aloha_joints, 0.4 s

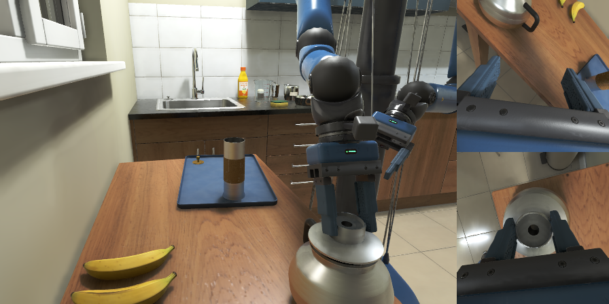R joints -17 42 43 8 -63 158, 714 12 152, 33 24 -91, 60 -80 1, 51. L joints -28 -19 116 1 -43 -161, 446 20 171, 71 -39 -59, -28 -92 27, 94. Torso joints 745. Camera 1130 22 387, -85 -43 -31, -46 89 0
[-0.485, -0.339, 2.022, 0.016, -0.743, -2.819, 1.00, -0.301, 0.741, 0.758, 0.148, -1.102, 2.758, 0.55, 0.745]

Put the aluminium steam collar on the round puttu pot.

[-0.486, -0.340, 2.022, 0.015, -0.742, -2.817, 1.00, -0.301, 0.745, 0.727, 0.150, -1.073, 2.754, 0.46, 0.745]
